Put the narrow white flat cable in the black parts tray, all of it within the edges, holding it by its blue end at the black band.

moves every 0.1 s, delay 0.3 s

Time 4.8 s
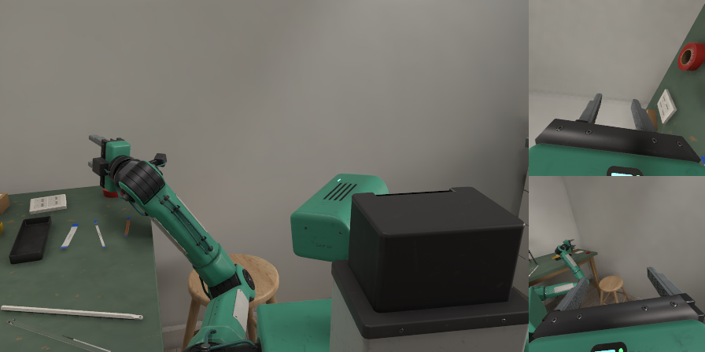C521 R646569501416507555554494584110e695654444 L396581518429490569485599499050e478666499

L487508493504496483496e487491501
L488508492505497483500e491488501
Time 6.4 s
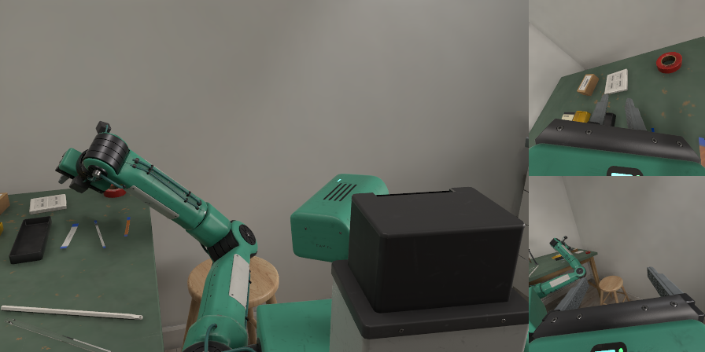C521 R646569501417507555554494584110e695654444 L385599507437552558575560528032e479637500

L510513494501496483500
L512513494501496482500
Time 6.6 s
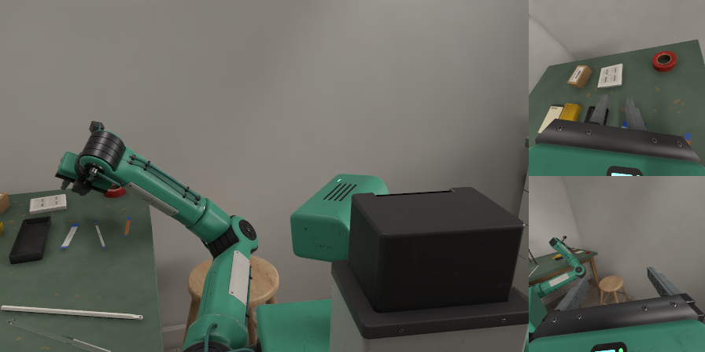C521 R646569501417507555554494584110e695654444 L388602506444561556583546531032e480632499

L513513494501496482500e507487497
L514513494500496483500e514482495
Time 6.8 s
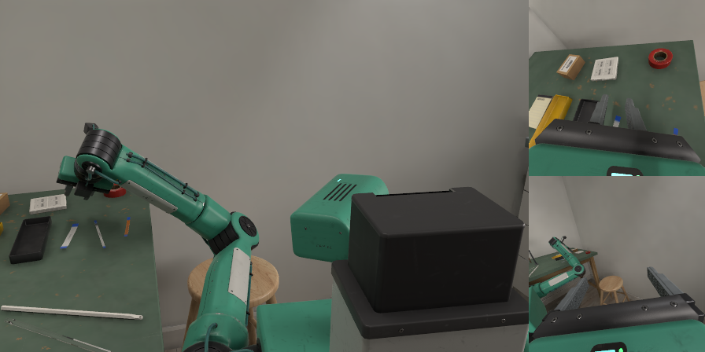C521 R646569501416507555554494584110e695654444 L390605505451568555587535534032e480630499

L514513495500495483500e517478493
L513510495500496485500e515479493
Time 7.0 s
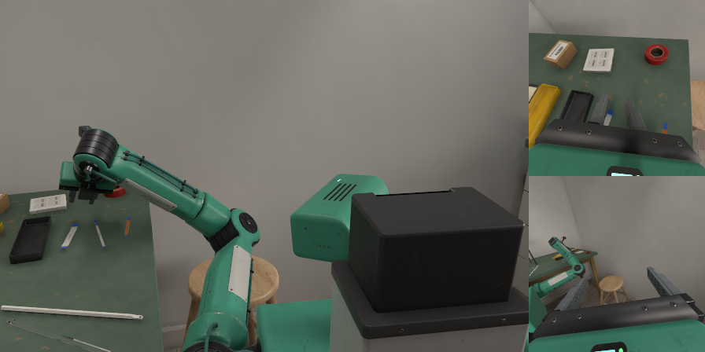C521 R646569501416507555554494584110e695654444 L392607504457572554589526537032e481628499

L511508496499497488500e510486495
L507505497499498492500e507490496
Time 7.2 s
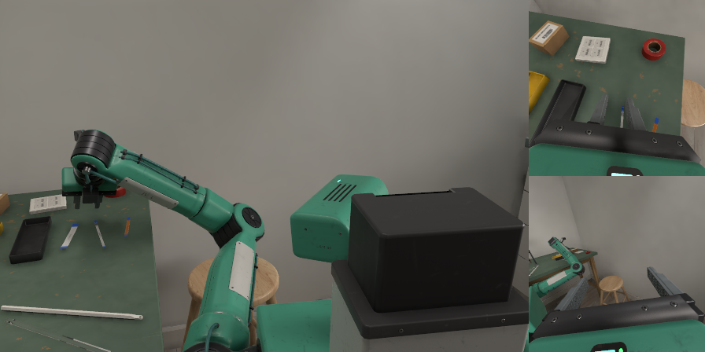C521 R646569501417507555554494584110e696653444 L396611503467578553591511541032e485622497

L503503499e506494497
L500501499500500499500e503498499
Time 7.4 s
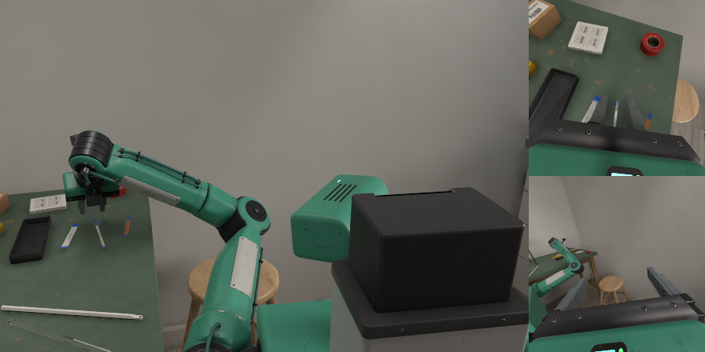C521 R646569501417507555554494584110e696653444 L399613502473581552590503543032e488618495

Le501500500
hold
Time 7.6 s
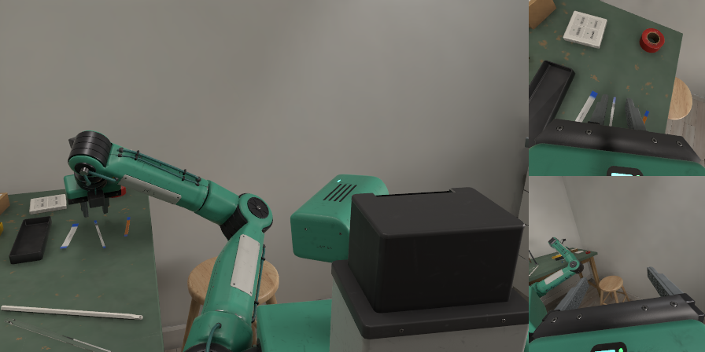C521 R646569501417507555554494584110e696653444 L399614502475582551590500544032e488617495

hold
hold
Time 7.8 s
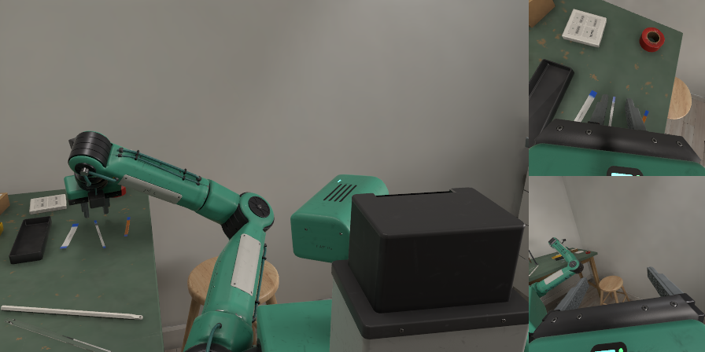C521 R646569501417507555554494584110e696653444 L399614502475582551590500544032e489616495

hold
L499499498
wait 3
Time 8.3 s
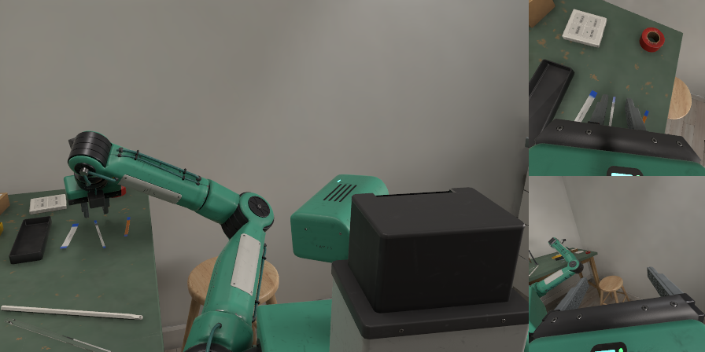C521 R646569501417507555554494584110e696653444 L400614502475582551590500543032e489616495

L498501499500500500485
L498502500
L498504501
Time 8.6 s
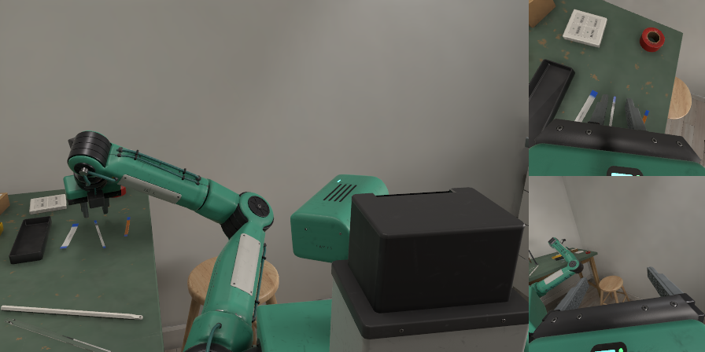C521 R646569501417507555554494584110e696653444 L399614501475582551590500543032e489616495

L497504501
L497504501
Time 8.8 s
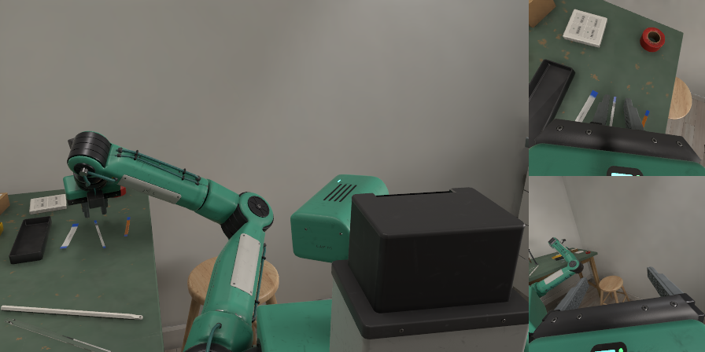C521 R646569501417507555554494584110e696653444 L399614502475582551590500543017e489616495

L497504501
L498505501
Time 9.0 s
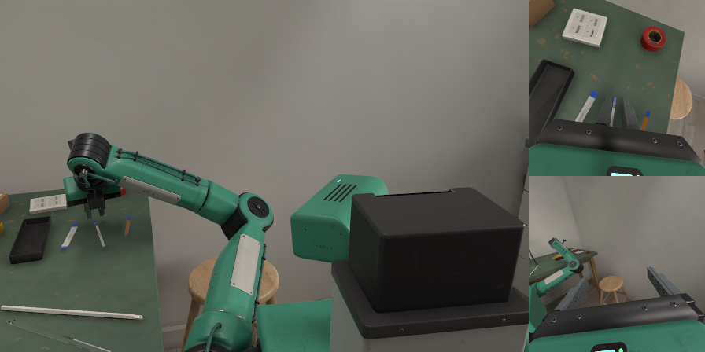C521 R646569501417507555554494584110e696653444 L399615502475582551590500543017e489617495

L497505501
L497504501
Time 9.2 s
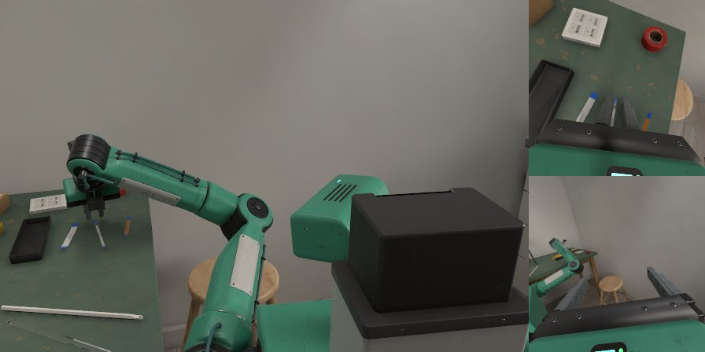C521 R646569501417507555554494584110e696653444 L398616503475582551590500543017e488618495

L497504501501500500500
L498503501
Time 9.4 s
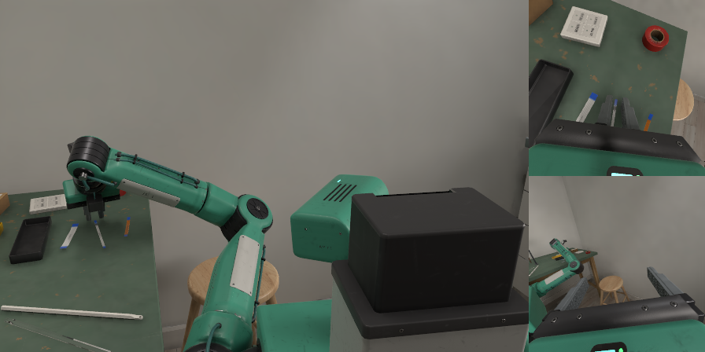C521 R646569501417507555554494584110e696653444 L398617503475582551590500543017e488618495

L499503500
L500502499
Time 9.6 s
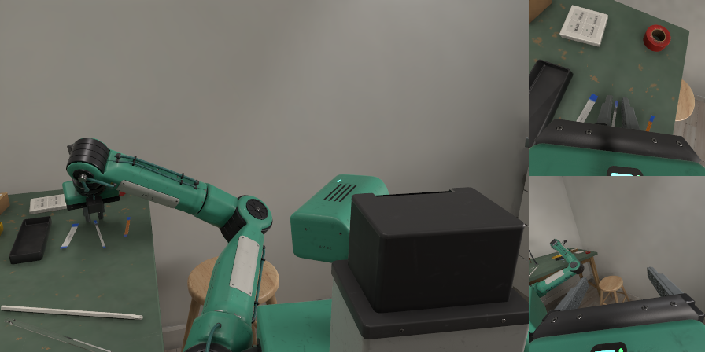C521 R646569501417507555554494584110e696653444 L397618503475582552590500543017e488619496

L500502499
L499503499
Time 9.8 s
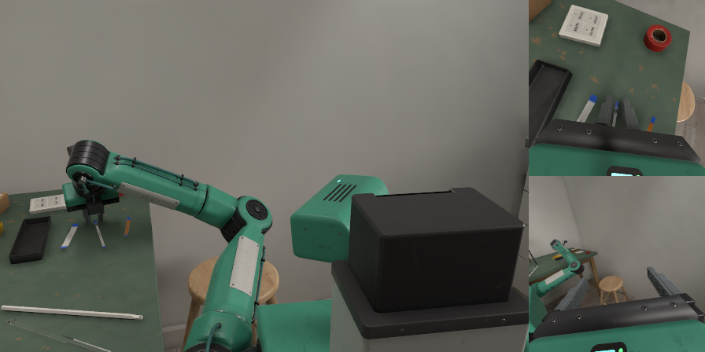C521 R646569501417507555554494584110e696653444 L397619504475582552590500543017e488619496

L499503499
L499500499
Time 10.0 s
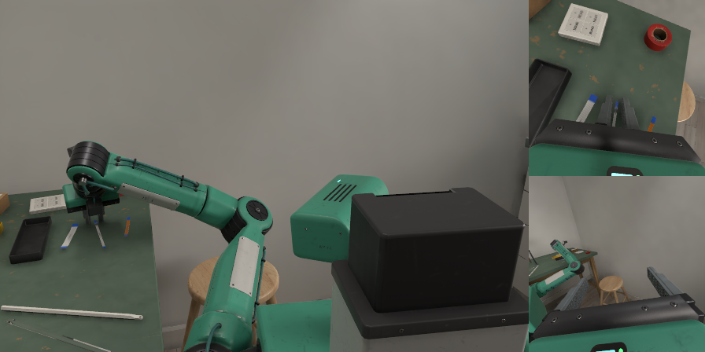C521 R646569501417507555554494584110e696653444 L397619504475582552590500543017e488619496

hold
hold
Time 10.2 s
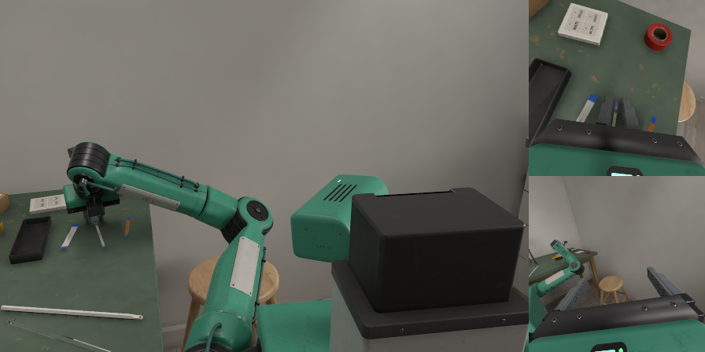C521 R646569501417507555554494584110e696653444 L397619504475582552590500543017e488620496

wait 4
L499499499500499499491
hold
L500500499500500500500
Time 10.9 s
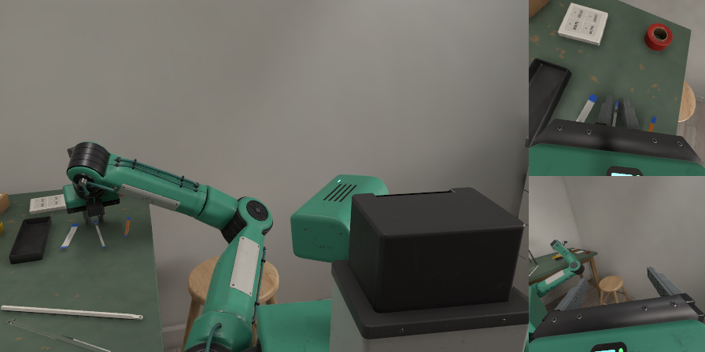C521 R646569501417507555554494584110e696653444 L397619504475582552590500543017e488620496

hold
hold
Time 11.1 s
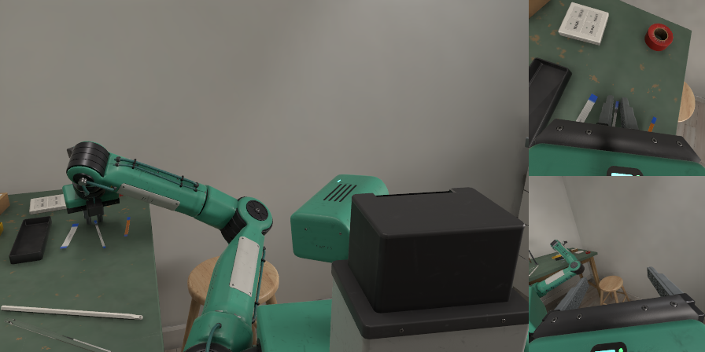C521 R646569501417507555554494584110e696653444 L397619504475582552590499544007e488620496

L499499500
hold
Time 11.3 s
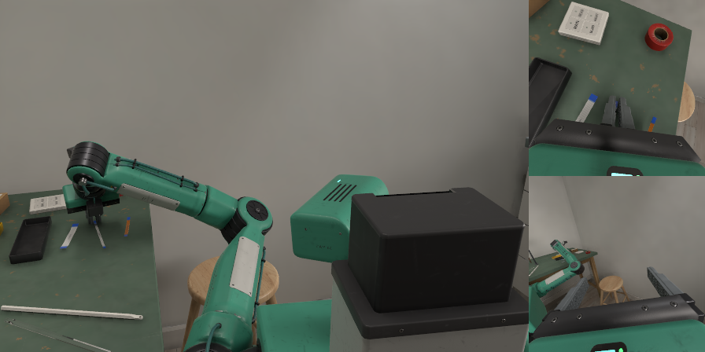C521 R646569501417507555554494584110e696653444 L397620504475582552590500544007e488620496

L499500499
hold
hold
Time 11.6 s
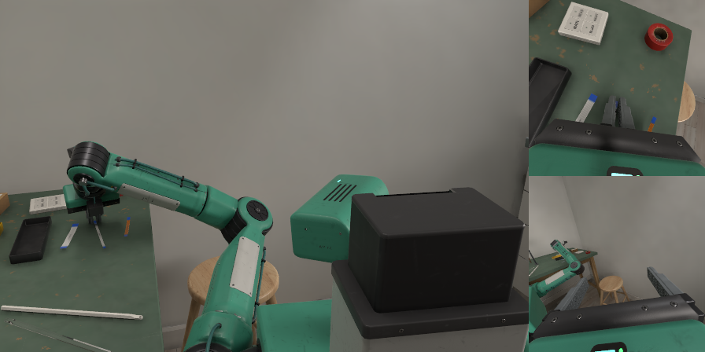C521 R646569501417507555554494584110e696653444 L397619504475582552590500544007e488620496

hold
L499491499
L499481499
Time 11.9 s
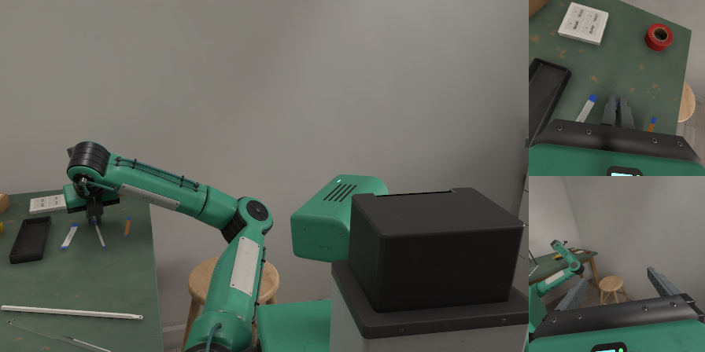C521 R646569501417507555554494584110e696653444 L397619504475582552590500544007e488620496

L499469499
L499461499e500466487
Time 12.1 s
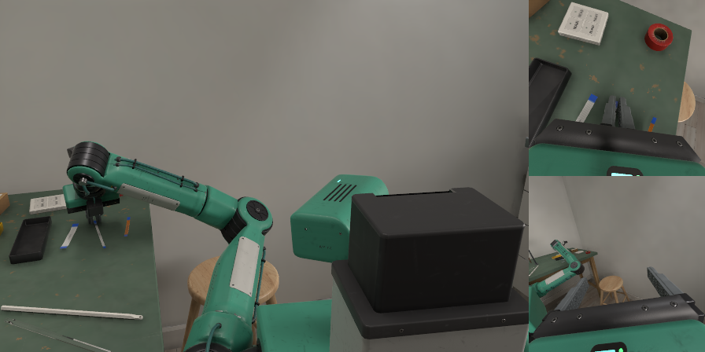C521 R646569501417507555554494584110e696653444 L397619504475582552590500544007e488620496

L495456497500501500500e499458483
L489455494500502501500e494456480
